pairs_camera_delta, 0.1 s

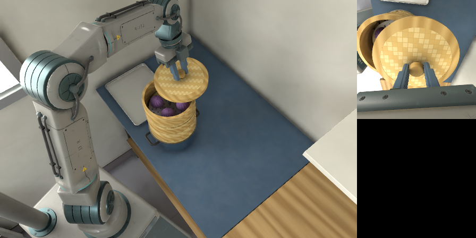R 6 -147 917, 20 62 76, 69 -64 34, 29. Camera 1042, -5 -51 -86

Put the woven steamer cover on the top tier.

position x=-3 y=+3 z=-1 grip=-29
